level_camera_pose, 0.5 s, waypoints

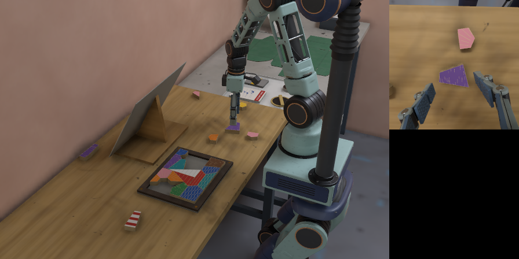R 147 1016 1702, 0 100 -1, -19 -1 -98, 80. Base. Camera 1086, 0 54 84, 100 1 0
R537754675500600499481499402080 B500500500

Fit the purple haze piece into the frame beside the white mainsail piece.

R537756677500600499481500402080
